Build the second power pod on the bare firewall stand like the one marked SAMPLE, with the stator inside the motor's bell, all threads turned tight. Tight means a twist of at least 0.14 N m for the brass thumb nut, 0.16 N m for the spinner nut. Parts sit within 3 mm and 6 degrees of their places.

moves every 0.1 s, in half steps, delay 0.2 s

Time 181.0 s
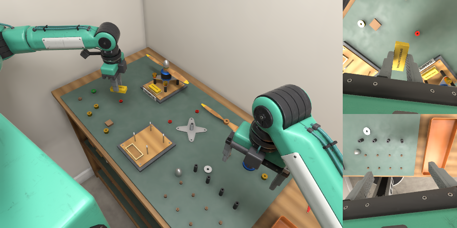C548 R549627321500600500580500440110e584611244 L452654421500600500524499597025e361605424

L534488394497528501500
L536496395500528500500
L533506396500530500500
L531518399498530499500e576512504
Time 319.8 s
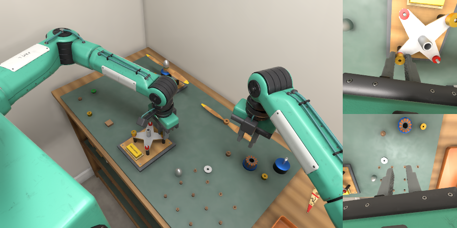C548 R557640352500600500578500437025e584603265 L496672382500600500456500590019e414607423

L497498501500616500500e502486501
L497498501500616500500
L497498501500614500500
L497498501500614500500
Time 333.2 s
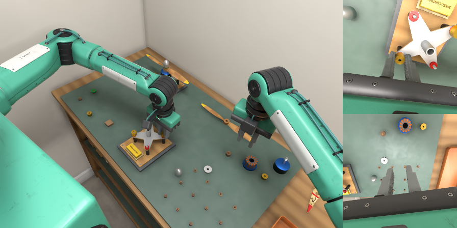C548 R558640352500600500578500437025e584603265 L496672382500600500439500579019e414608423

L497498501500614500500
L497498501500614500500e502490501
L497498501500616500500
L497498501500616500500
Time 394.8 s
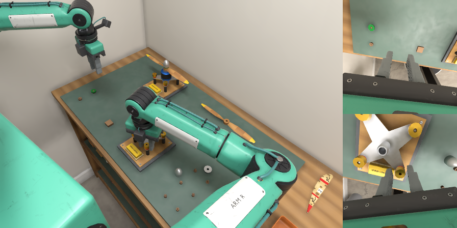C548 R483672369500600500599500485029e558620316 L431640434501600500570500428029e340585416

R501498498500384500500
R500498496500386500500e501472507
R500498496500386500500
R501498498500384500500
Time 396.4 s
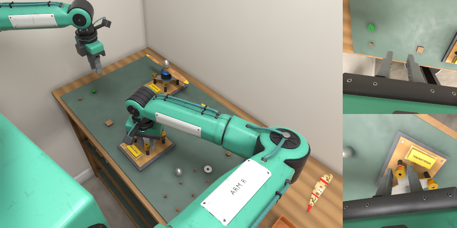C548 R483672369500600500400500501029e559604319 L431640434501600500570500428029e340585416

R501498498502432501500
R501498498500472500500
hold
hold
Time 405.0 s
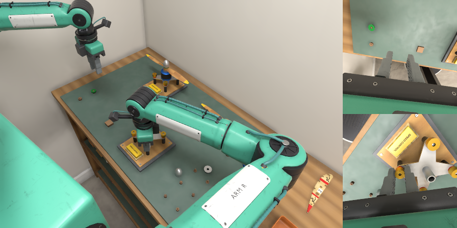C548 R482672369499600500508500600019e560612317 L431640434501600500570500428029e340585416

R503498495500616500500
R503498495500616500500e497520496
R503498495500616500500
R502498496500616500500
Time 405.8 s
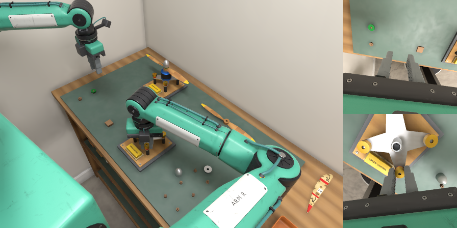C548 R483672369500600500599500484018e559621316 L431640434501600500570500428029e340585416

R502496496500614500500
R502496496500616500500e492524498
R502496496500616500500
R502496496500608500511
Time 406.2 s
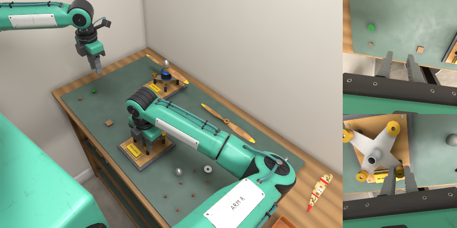C548 R483672369500600500555501417018e557627315 L431640434501600500570500428029e340585416

R502496496500568500500
R502496496500528500500
R499498497
hold
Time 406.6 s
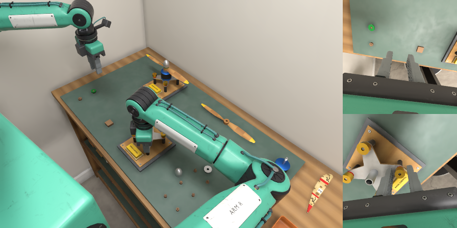C548 R483672369500600501497501400029e556631314 L432640434501600500570500428029e340585416

hold
hold
hold
R499498497500454500500
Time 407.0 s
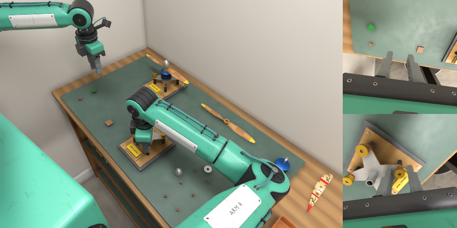C548 R483672369500600500496500400029e556631314 L431640434501600500570500428029e340585416

R499498497500408500500e505472507
R501498498500386500500
R502500496500386500500
R502498496500384500500
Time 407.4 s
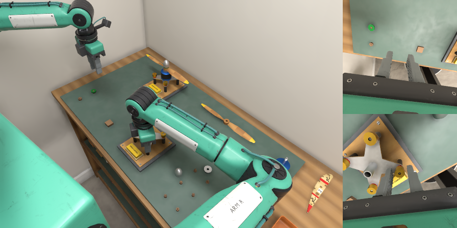C548 R483672369500600500546500411029e557626315 L431640434501600500570500428029e340585416

R501498498500384500500e505468507
R501498498500386500500
R499498497500386500500
R500498496500384500500
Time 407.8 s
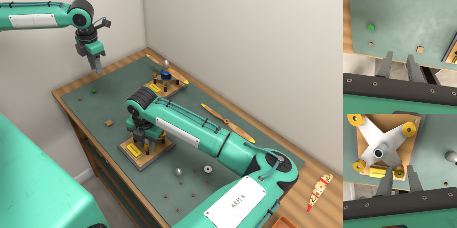C548 R483672369500600500596500473029e558620316 L431640434501600500570500428029e340585416

R502498496500384500500
R501498498500384500500e502476505
R501498498500386500500
R499498497500386500500
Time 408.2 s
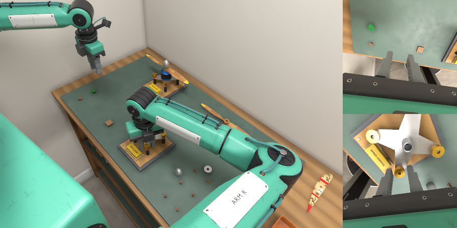C548 R483672369500600500585500553029e559616317 L431640434501600500570500428029e340585416

R500500496500384500500
R500498496500384500500e499476506
R501498498500384500500
R501498498500386500500
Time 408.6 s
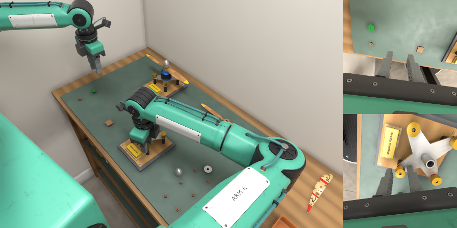C548 R483672369500600500519500598029e559612317 L431640434500600500570500428029e340585416

R501498498500386500500
R501498498500384500500
R500498496500384500500e501482503
R500498496499384502500
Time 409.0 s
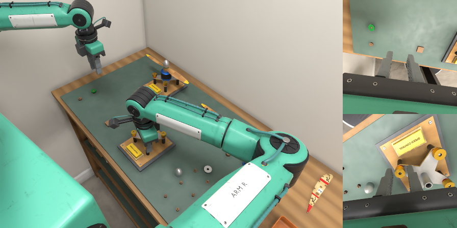C548 R483672369500600500441500581029e559608318 L431640434501600500570500428029e340585416

R499498497499386502500
R501500498500386500500
R501498498500386500500e497480505
R502498496500384500500
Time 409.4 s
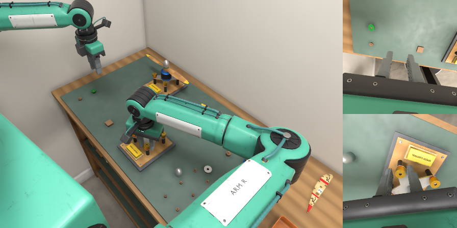C548 R483672369500600500401500511029e559605319 L431640434501600500570500428029e340585416

R501498498502392501500
R500500496502430501500
R501498498500472500500
hold
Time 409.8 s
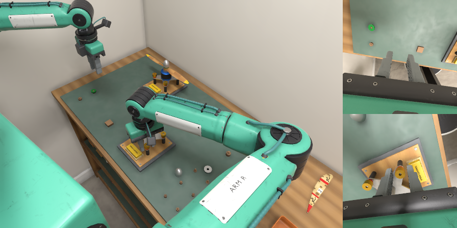C548 R483672369500600501417500444029e559602319 L431640434501600500570500428029e340585416

R499498497500500500471
hold
hold
hold
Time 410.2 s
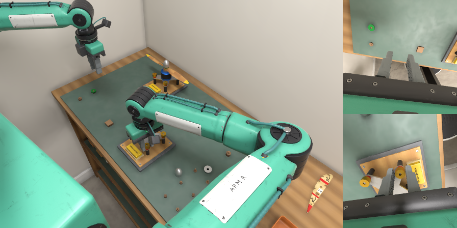C548 R483672369500600500418500442019e559602319 L431640434501600500570500428029e340585416

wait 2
R502498496500546500500
R501498498500592500500
R501498498500614500500e501512498
R501498498500616500500
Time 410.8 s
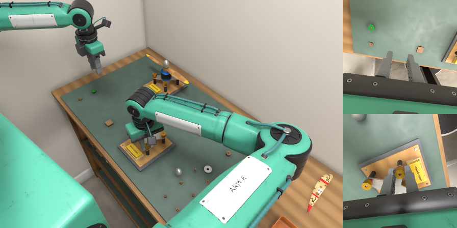C548 R483672369500600500405500470019e559604319 L431640434501600500570500428029e340585416

R501498498500616500500
R502498496501616498500
R502498496501616498500e502514496
R502498496501616498500
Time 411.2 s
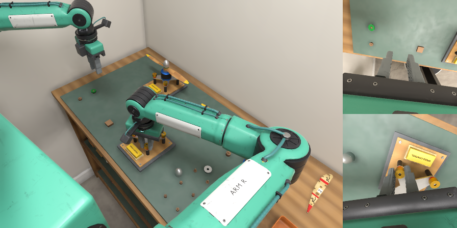C548 R483672369500600500413500550019e559607318 L431640434501600500570500428029e340585416

R504498497501614498500
R504498497500614500500e498512499
R504498497500616500500
R502498496501616498500
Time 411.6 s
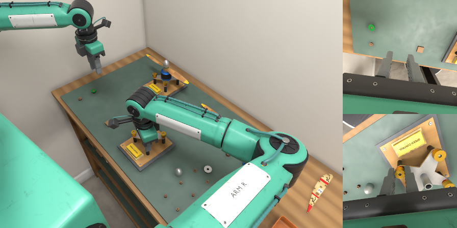C548 R482672369500600500478500597019e560610318 L431640434501600500570500428029e340585416

R502496496501614498500
R502496496500614500500
R502496496500616500500
R503496495500616500500e496516498
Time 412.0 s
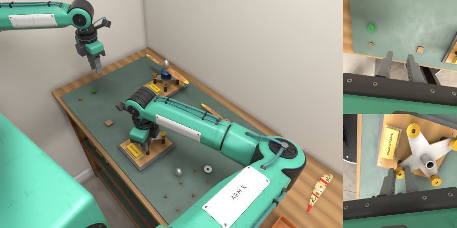C548 R483672369500600500556500583019e559614317 L431640434501600500570500428029e340585416

R503496495500616500500
R503496495498616499500
R503496495500616500500
R500496496500614500500e496518498
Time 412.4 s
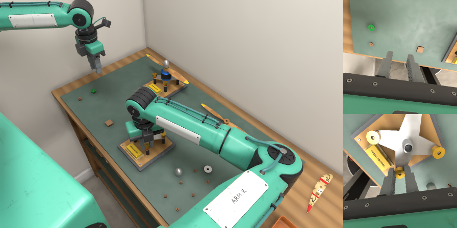C548 R483672369500600500599500514019e559618316 L431640434501600500570500428029e340585416

R500496496500614500500
R500496496500614500500
R500496496500616500500
R500496496500616500500
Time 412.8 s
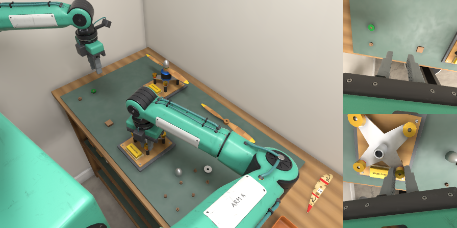C548 R483672369500600501578500437019e558623315 L431640434501600500570500428029e340585416

R500496496500614500500e493526496
R500496496500606500510
R500496496500570500500
hold
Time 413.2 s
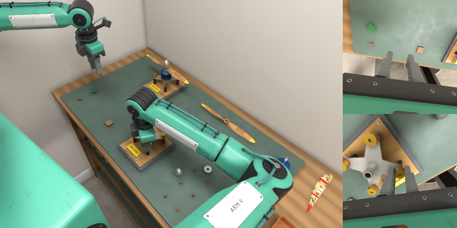C548 R483672369500600500509500400019e557629314 L431640434501600500570500428029e340585416

R499498497
R498498499500500500500
hold
hold
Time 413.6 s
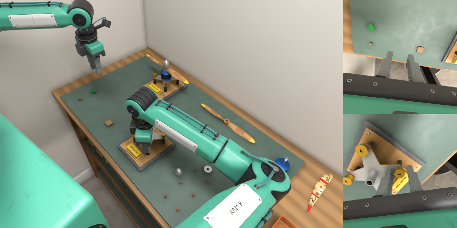C548 R483672369500600500496500400029e556630314 L431640434501600500570500428029e340585416

hold
R502498496500454500500
R502500496500408500500
R502500496500386500500e508466506
R499498497500386500500
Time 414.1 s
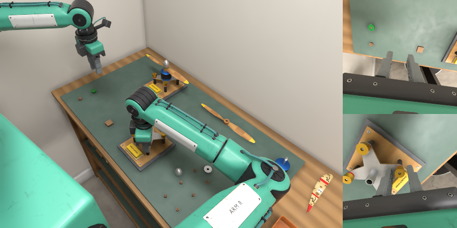C548 R483672369500600500517500401029e557628315 L431640434501600500570500428029e340585416

R501496498500386500500
R501498498499384502500
R502500496500384500500
R499498497500384500500e504472506
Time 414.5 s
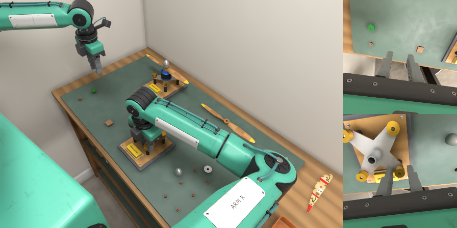C548 R483672369500600500584500445029e558622316 L431640434501600500570500428029e340585416

R500498496500386500500
R501498498500386500500
R502498496500384500500
R499498497500384500500e502476505
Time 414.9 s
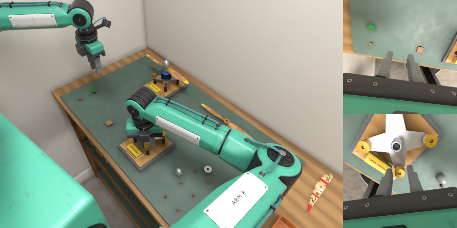C548 R483672369500600500597500524029e559617316 L431640434501600500570500428029e340585416

R499498497500386500500
R501498498500386500500
R501498498500386500500
R502498496500384500500
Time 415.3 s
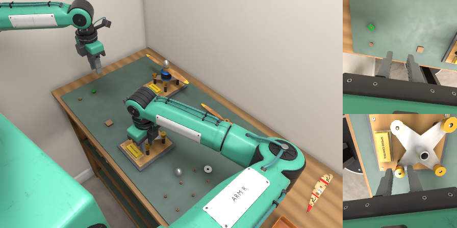C548 R483672369500600500548500588029e559612317 L431640434501600500570500428029e340585416

R500500496500384500500e500478504
R499498497500384500500
R499498497500386500500
R501498498500386500500
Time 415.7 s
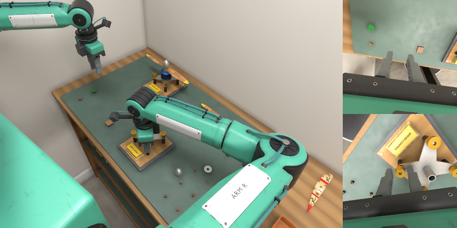C548 R483672369500600500468500595029e559608318 L431640434501600500570500428029e340585416

R501498498500386500500
R502498496500384500500
R502498496499384502500e502482501
R502498496499384502500
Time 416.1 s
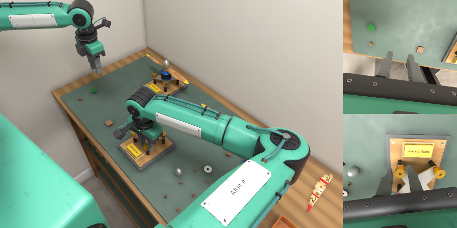C548 R483672369500600500409500541029e559606319 L431640434501600500570500428029e340585416

R499498497500386500500
R499500497500392500500
R501498498500430500500
hold
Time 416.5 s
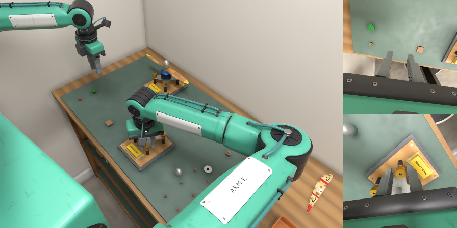C548 R483672369500600500408500461029e559603319 L431640434501600500570500428029e340585416

hold
R500498496502500501471
hold
R501500498500500500500
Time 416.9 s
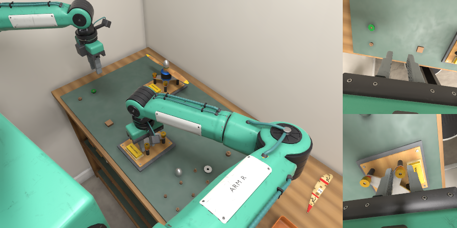C548 R483672369500600500418500443028e559602319 L431640434501600500570500428029e340585416

hold
hold
hold
R501500498500544500500
R501500498500590500500e500506500
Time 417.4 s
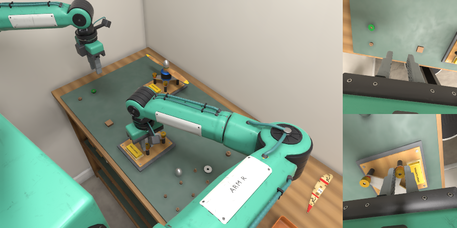C548 R483672369500600500418500443019e559602319 L431640434501600500570500428029e340585416

R501500498500612500500
R501498498500612500500
R501498498501614498500
R503498499501614498500
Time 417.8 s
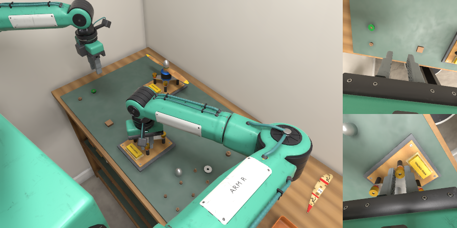C548 R483672369500600500400500499019e559604319 L431640434501600500570500428029e340586416

R503498499501614498500
R503498499501612498500e501508498
R504498497501612498500
R504498497501614498500
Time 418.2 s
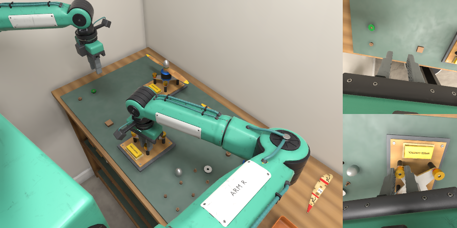C548 R482672369500600500430500571019e560608318 L431640434501600500570500428029e340585416

R502498496501614498500
R502498496500612500500
R502498496500612500500
R502498496500612500500e499514497
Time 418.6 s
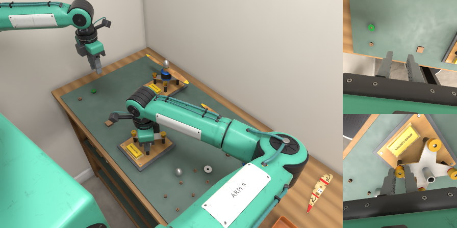C548 R483672369500600500503500600018e560611317 L431640434500600500570500428029e340585416

R502498496500612500500
R502498496500612500500
R502498496500612500500
R502498496500612500500
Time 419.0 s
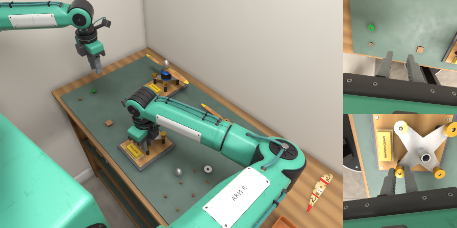C548 R483672369500600500574500567018e559615317 L431640434501600500570500428029e340585416

R502498496500612500500e496518498
R502498496500612500500
R502498496500614500500
R502498496500614500500
